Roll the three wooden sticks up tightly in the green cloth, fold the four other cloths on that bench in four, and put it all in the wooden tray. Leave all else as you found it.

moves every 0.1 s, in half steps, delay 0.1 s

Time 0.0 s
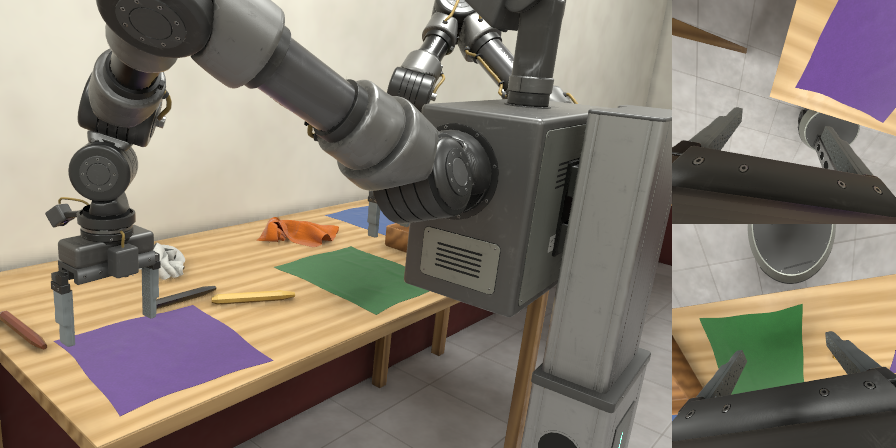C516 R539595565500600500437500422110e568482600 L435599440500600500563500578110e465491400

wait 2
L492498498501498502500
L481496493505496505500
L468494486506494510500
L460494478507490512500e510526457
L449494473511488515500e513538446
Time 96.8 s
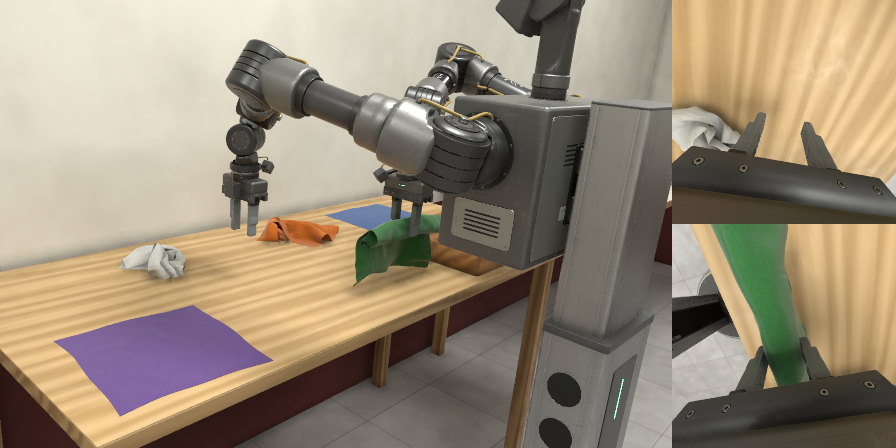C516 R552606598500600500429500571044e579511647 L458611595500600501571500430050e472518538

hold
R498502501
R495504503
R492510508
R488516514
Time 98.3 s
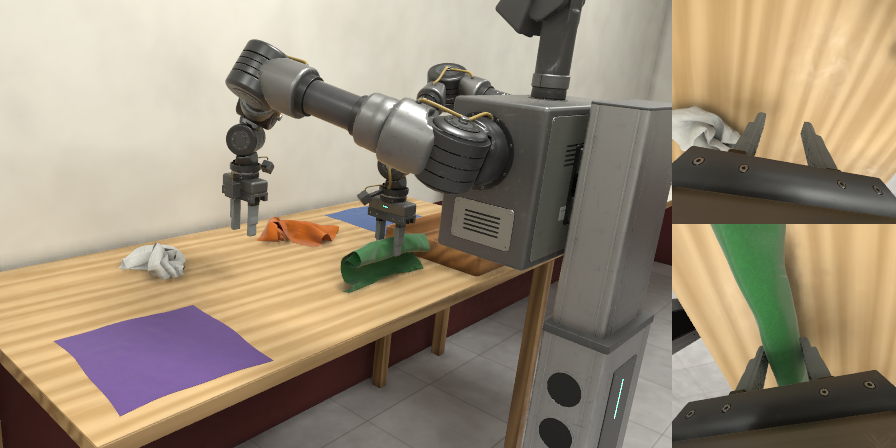C516 R544622606500600500429500570044e576524649 L458611595500600501571500430050e472518538

R488532514
R486532513
R486530513
R486530515
R481526518
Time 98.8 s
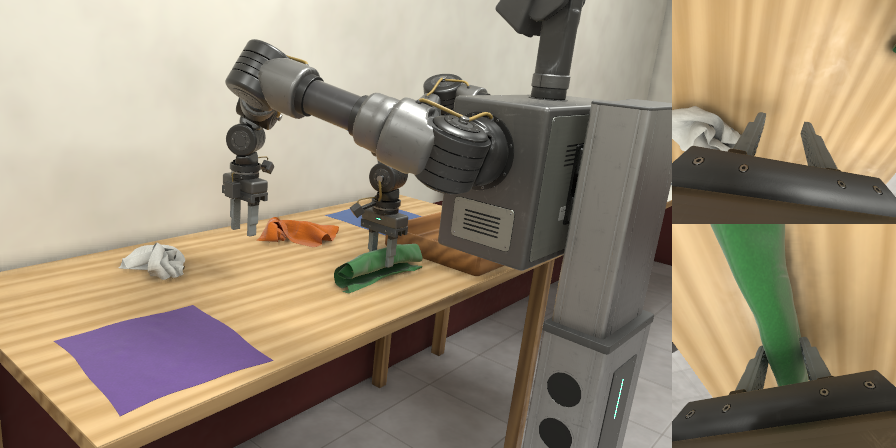C516 R541630609500600500429500571044e575530649 L458611595500600501571500430050e472518538

R481524520
R481518520
R481514520
R482510516
R486506513
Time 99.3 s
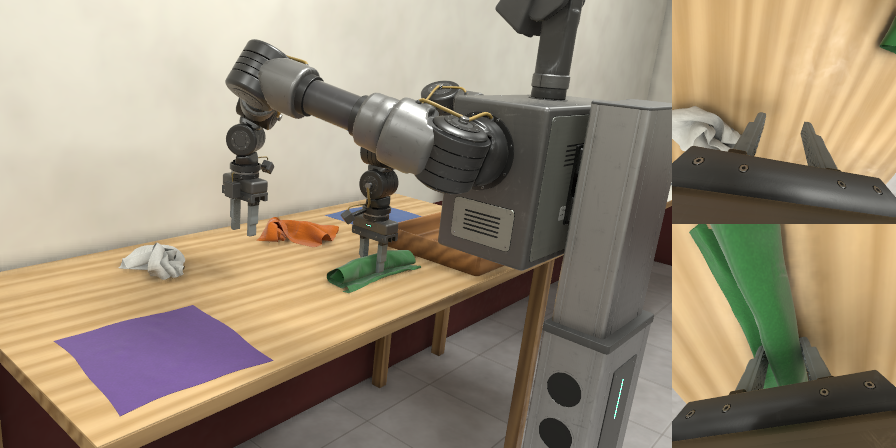C516 R535636615500600500429500570044e575535649 L458611595500600501571500430050e472518538

R491504510
R494502507
hold
hold
R500500500
hold
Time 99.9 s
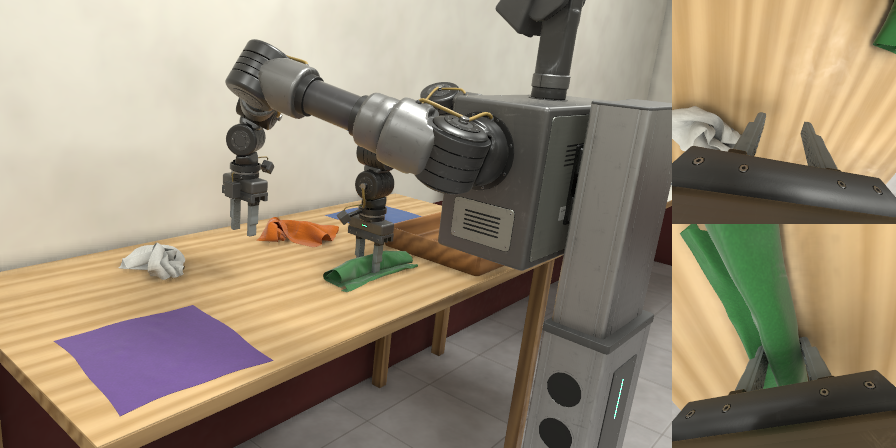C516 R534637616500600500429500570044e575536649 L458611595500600501571500430050e472518538

hold
R500498502
R497498503
R494496507
R491494510
R486494513
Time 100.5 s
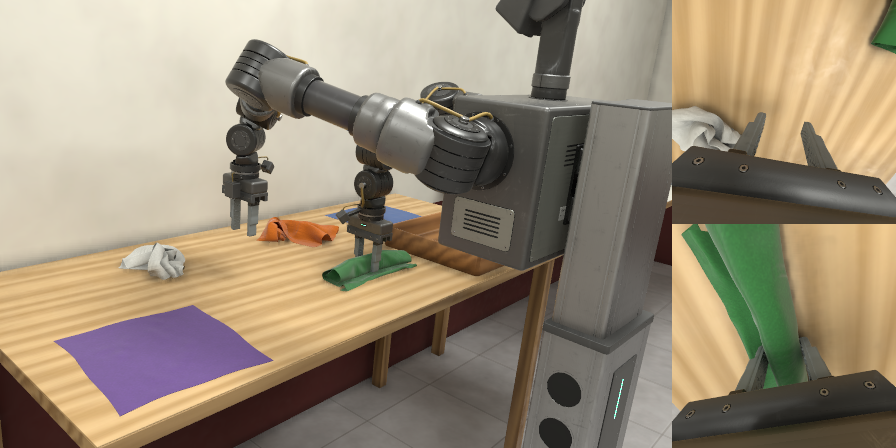C516 R533636617500600500429500570044e575535649 L458611595500600501571500430050e472518538

R486496515
R484498515
R484500515
R484500515
R486498515
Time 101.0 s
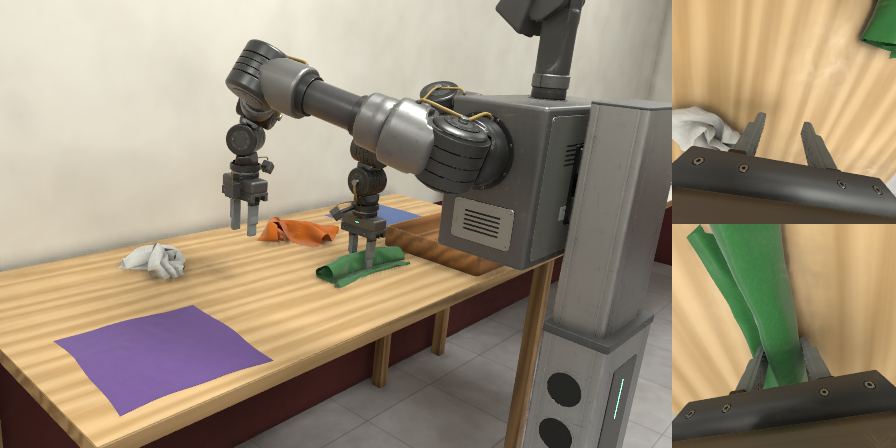C516 R529636621500600500429500570044e574535648 L458611595500600501571500430050e472518538

R486498513
R486500513
R489504510
R492504508
hold
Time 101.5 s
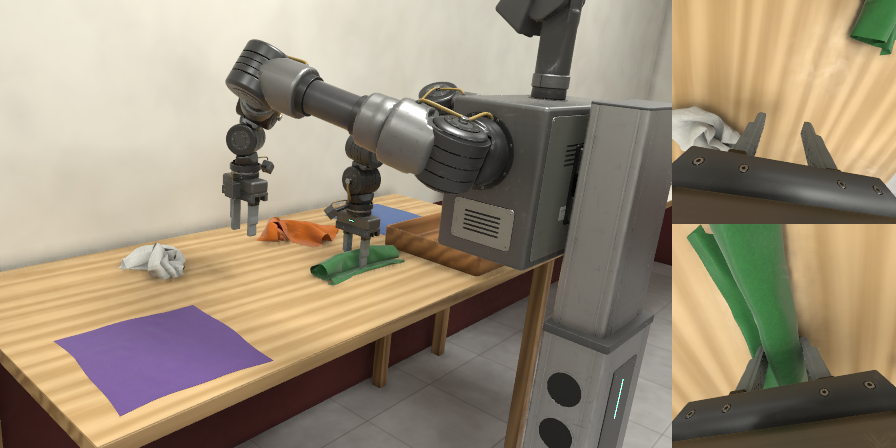C516 R526636624500600500429500570044e573536647 L458611595500600501571500430050e472518538

R497502503
hold
hold
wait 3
R502492499
R503482497e502480500
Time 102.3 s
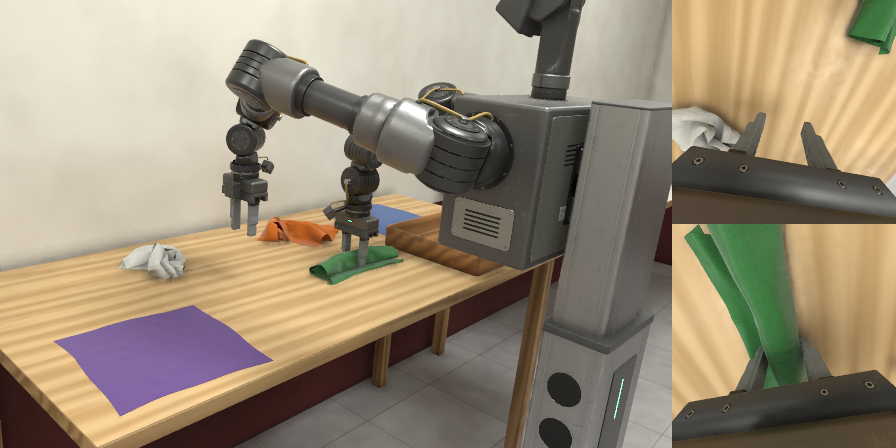C516 R525636625500600500429500570044e573536647 L458611595500600501571500430050e472518538

R506466493
R509452490
R516438485
R521434480499498498500
R530436470497500497500
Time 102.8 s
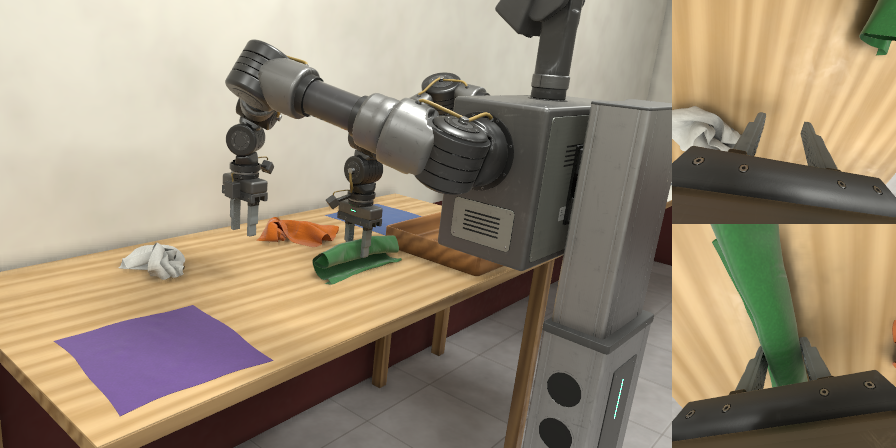C516 R527628623500600500429499570044e575529648 L458611595500600501571500430050e472518538

R538444464495500497500
R541448459495500495500
R543450457495500495500
R544452455495500495500
R546460454495500495500
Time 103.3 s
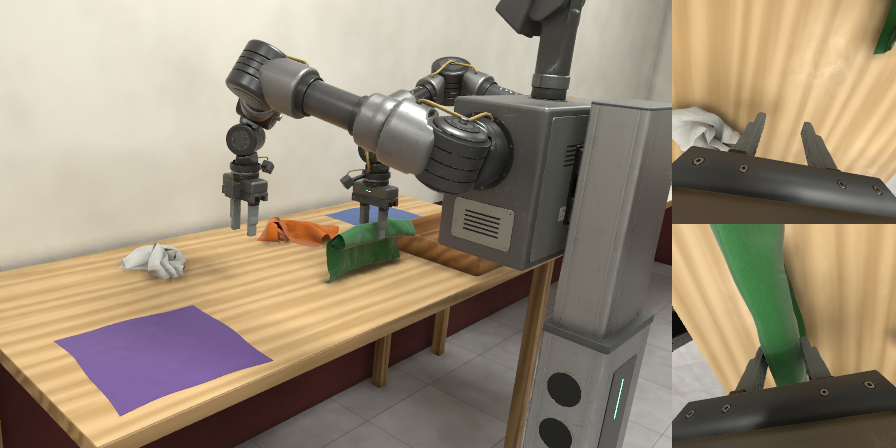C516 R536613614503600497429504570044e579519650 L458611595500600501571500430050e472518538

R551472451494500492500
R556486446492500490496
R552496447490500489500e500498500
R533500467
R513500489497500497496
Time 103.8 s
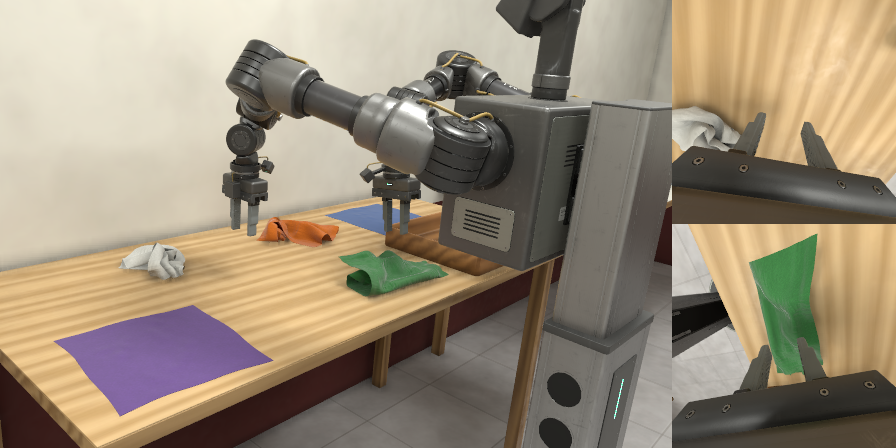C516 R549607601509599491429512570036e580515650 L458611595500600501571500430050e472518538

hold
R500500500500500500500
hold
hold
hold
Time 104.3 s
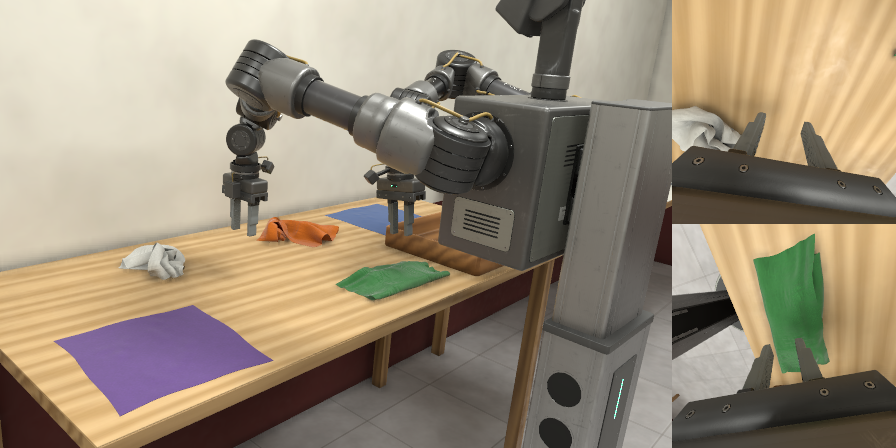C516 R551607600510599490430514570032e580515650 L458611595500600501571500430050e472518538

hold
R503502505 L509500498
R508504510 L519502496500500500497
R514506518501500502500 L535504492
R521510526503500503500 L552506490
R527514533503500503500 L567508486
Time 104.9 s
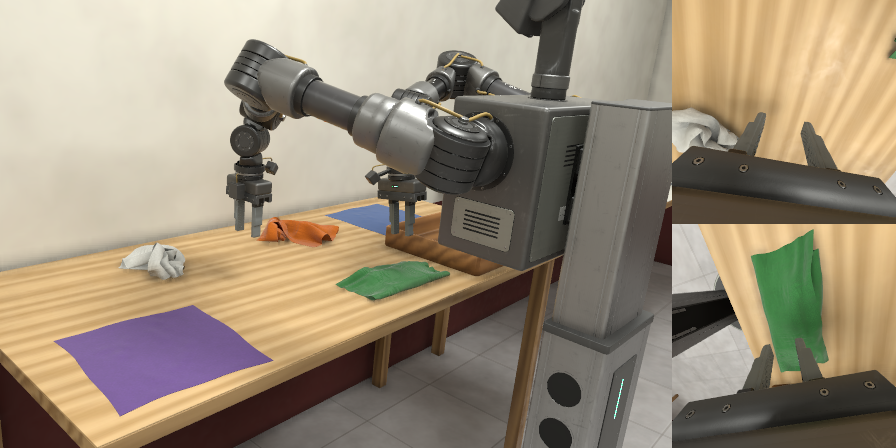C516 R552608601509599491430513570032e582516652 L462611594500600501571501430050e471518537

R530516538505500505500 L576510484500500500497
R531516541505500505500 L578512484
R531516541505500505500 L580512485
R531516543505500503500 L580512485e504502509
R531516543505500503500 L580512483499500498495e509496515
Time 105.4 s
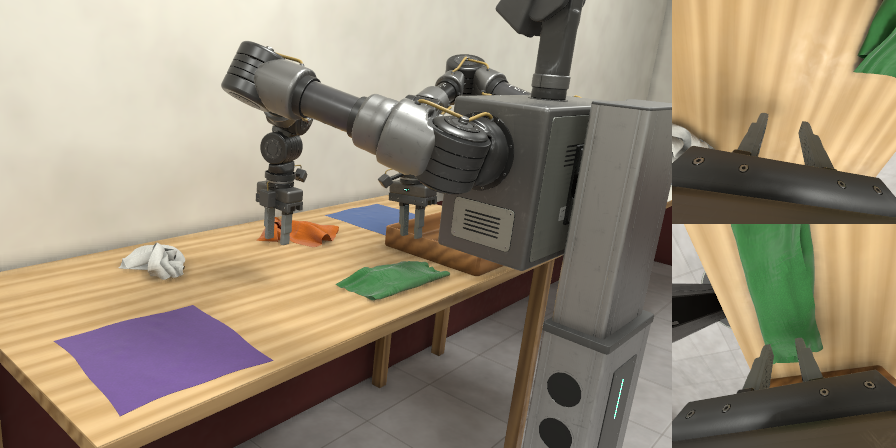C516 R560612612505600495429507570032e591518660 L482614590499600501571501430044e470519536

R529516540505500503500 L580510483e508500516
R529516540503500505503 L580510483
R531516541503500505500 L580510485
R529520540505500505500 L580512485500500500496
R526528535 L580512485
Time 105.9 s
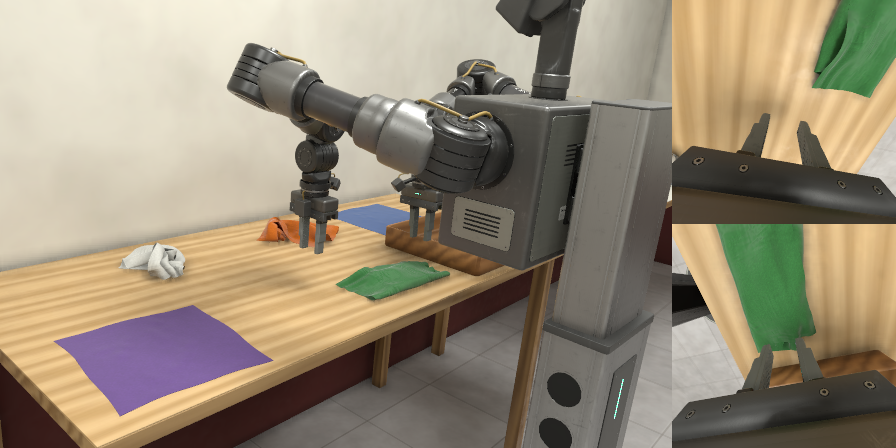C516 R566616621502600498429503570035e599520666 L500617586500600500572500430039e472519540

R522536528 L576514484
R514540518502500500500 L563528488
R510542511e502528507 L547540495
R507536506 L527546500
R505528505 L512542503e510528519
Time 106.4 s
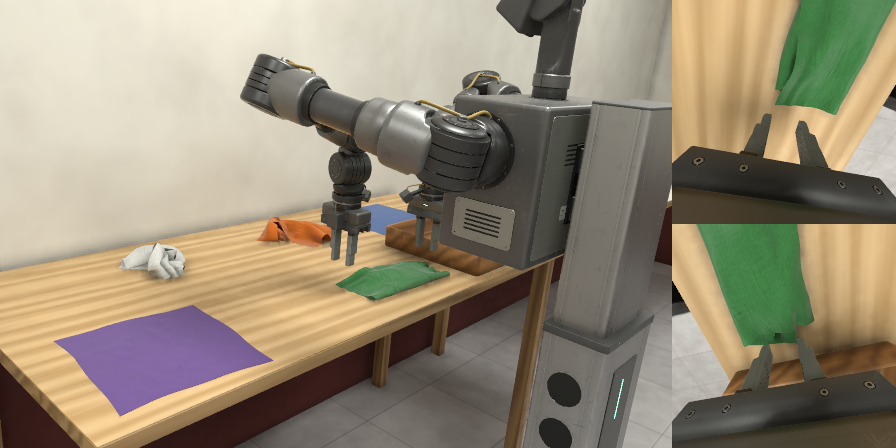C516 R571625628500600500429500570035e604527670 L517622583500600501572501430035e477524548

R501518502 L503530503
R501510502 L502518500
R500504500
hold
L500500500
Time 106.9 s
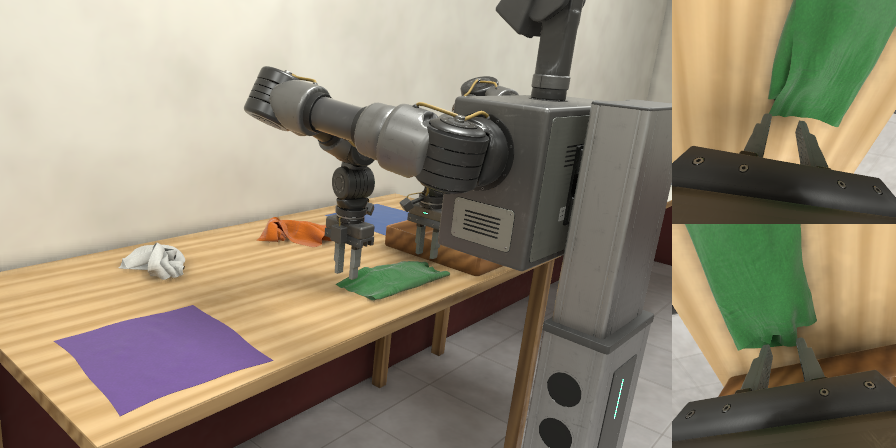C516 R572629629500600500429500570035e604531670 L519629584500600500572500430035e478529551

hold
hold
R500500500500504500500 L500500500
R498500500500508500500
R494498499500516500500 L500502500
R492498500500524500500
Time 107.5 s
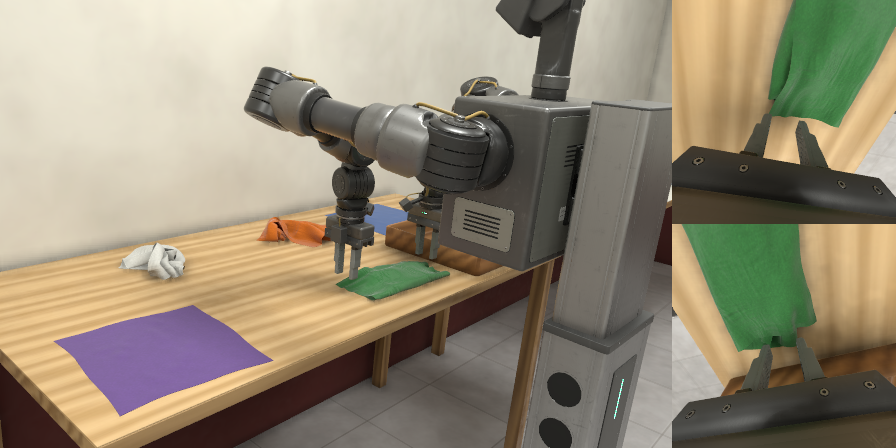C516 R572629628500600500431500572035e604531670 L519629584500600500571500430035e478529551

R488498499500532500500 L500502500
R488498499500536500500 L500502502
R486498499500540500500 L500504502
R485498501500540500500
R485498501500538500500 L500504500
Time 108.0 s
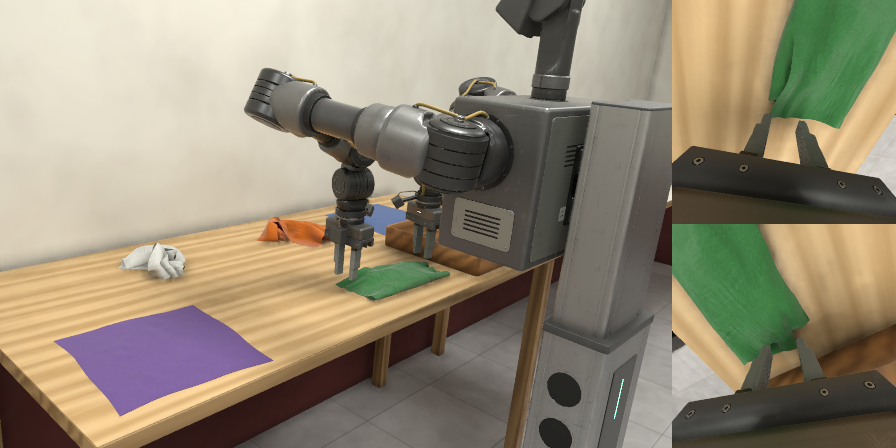C516 R569629628500600500453500588035e603531670 L519630584500600500571500430035e478530551

R487498501500538500500
R488498499500538500500e489494493 L500504500
R486498499502538500500 L500502502
R486496499502538500500 L500504502
R485498501500540500500
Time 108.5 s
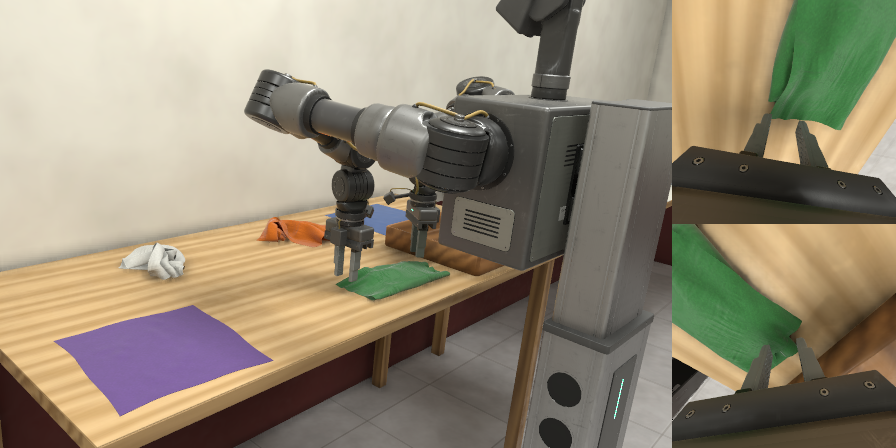C516 R565629628500600500485500599035e600531668 L519631584500600500571500430035e478531552

R485498501500540500500 L502504500
R486498499500538500500
R488500499500538500500 L500504500
R488502499500538500500
R489506502500538500500 L500504500
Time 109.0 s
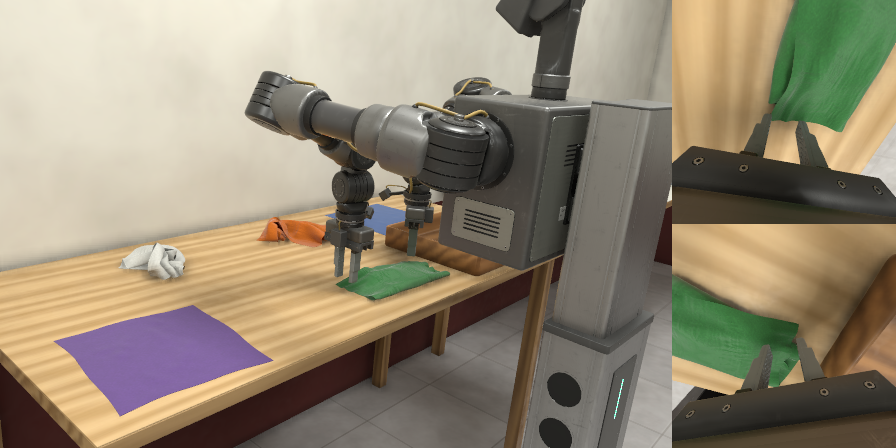C516 R562628628500600500523500597035e598532667 L519632585500600500571500430035e478532552

R491508502500538502500
R491510504500538502500 L501504502
R491512502500538500500
R491512502500536500500 L500504500
R491510502500534500500
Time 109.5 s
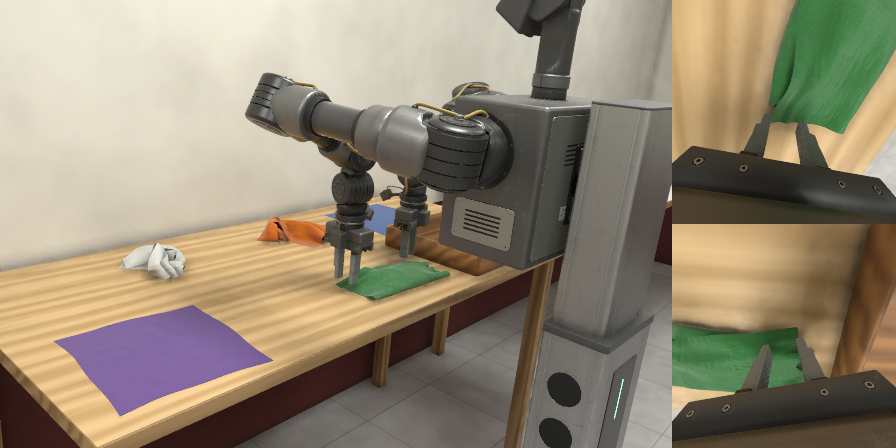C516 R559630629500600500551500586035e598535667 L519633585500600500571500430035e478532552

R493506502500528500500 L500502500
R496506501500522500500
R498504501502514500500
R498502501502508500500e495494497 L500502500
R500500500500504500500
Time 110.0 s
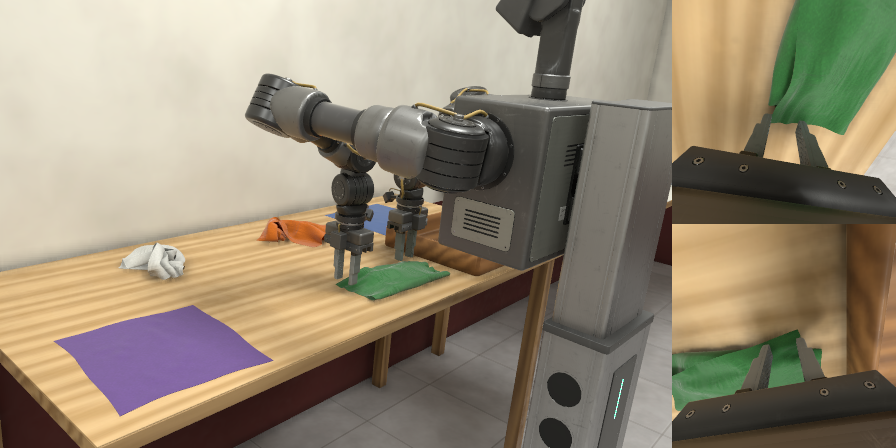C516 R558632629500600500569500572035e597537667 L519633585500600500571500430035e478533552

R500500500 L500500500
hold
hold
L500500500
hold
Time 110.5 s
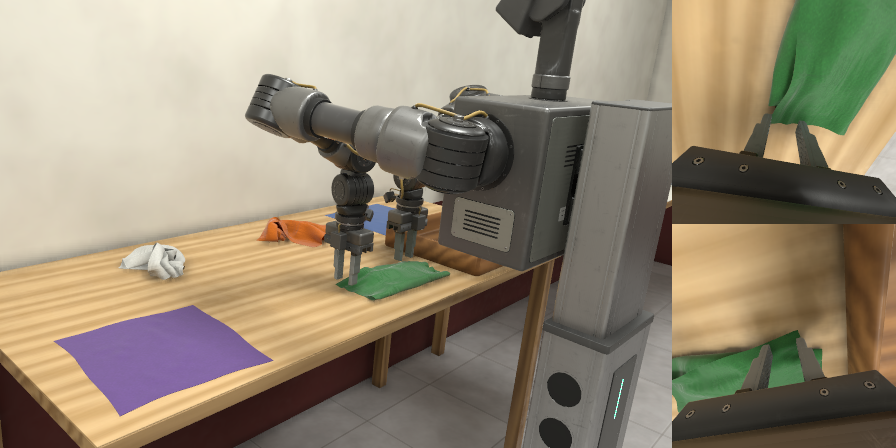C516 R558632629500600500570500571035e597536667 L519633585500600500571500430035e478533552

R500502500 L500502500
R500506500 L500504500
R500510500 L500508500
R500512500 L500510500
R500514500 L500512500
R500516500 L500512500
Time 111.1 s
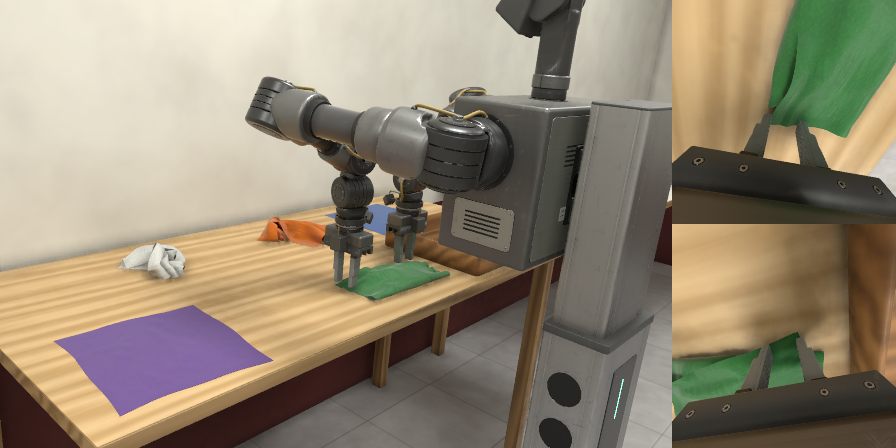C516 R558635629500600500570500571035e597538667 L519635585500600500572500430035e478534553

R500516500 L502512499
R500512500 L502512499
R500510500500500500497 L500510500
R500508500500500500496 L500506500500500500497
L500506500500500500509
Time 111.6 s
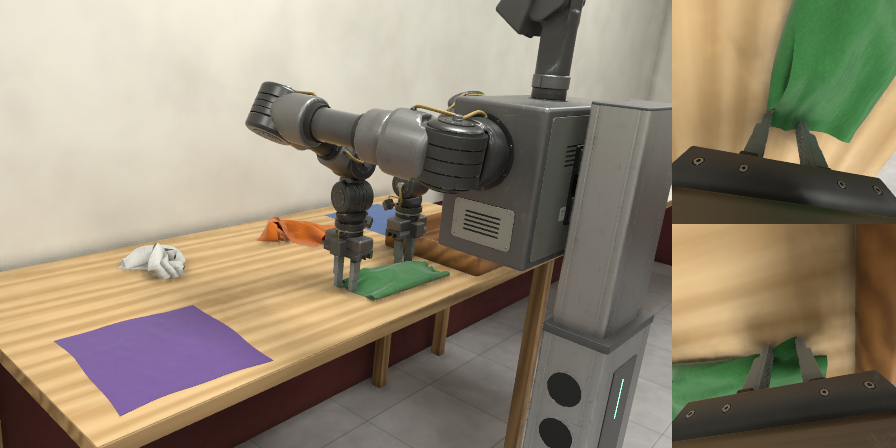C516 R557638629500600500570500571031e596540667 L519638585500600500571500430035e478536553

R500506500500500500503
hold
R500506500500500500497 L498506500500500502495
hold
L500506500
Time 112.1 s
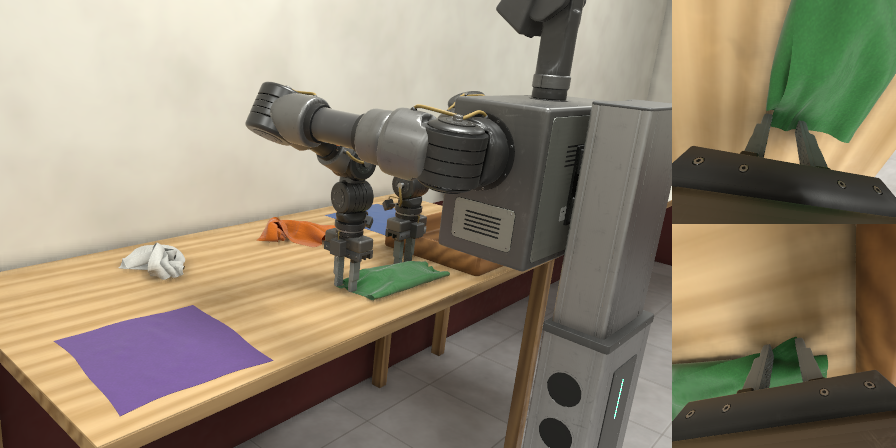C516 R557638629500600500570500571028e596541667 L519638585500600500571500430032e478536553

hold
R500506500500500500496 L498506501500500500495
L500506500
R499506498500500500494 L500506500500500500494
R497506497 L500506498
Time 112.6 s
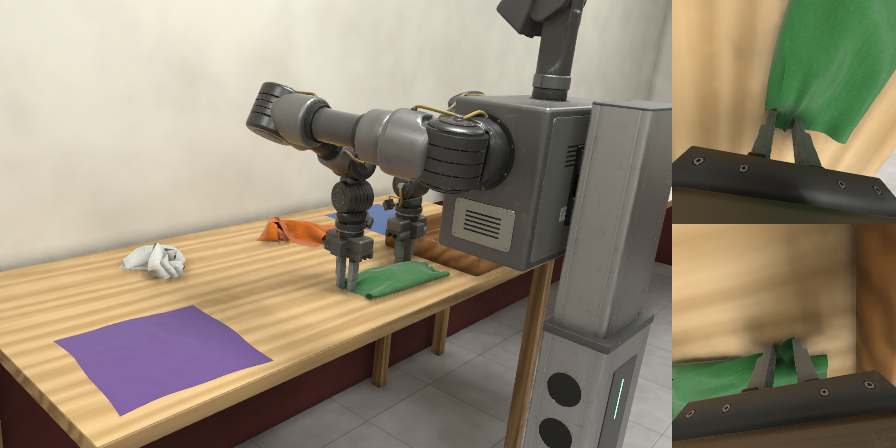C516 R557638629499600500570500571019e596541667 L520638585501600500571500430019e478537553

R497506497500500498495 L500506498501500502495
R497506497 L500506498
R497506497500500500496 L500506498500500500495
R497506497 L501506496
R499506498500500500497 L500506498500500500497
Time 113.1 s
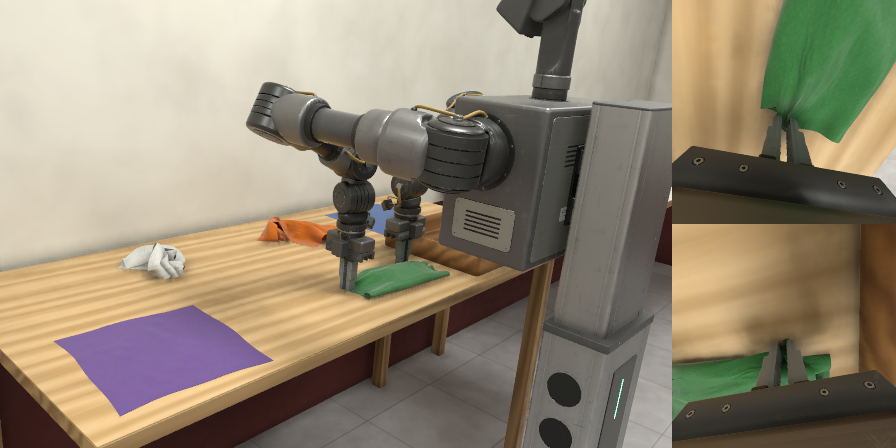C516 R557638628500600500570500571010e595541666 L520638584500600500571500430009e478537553

R497506497 L503506497
R497506497 L500506498500500502495
L501506496
R497506497 L503506497
R497506495 L503506497
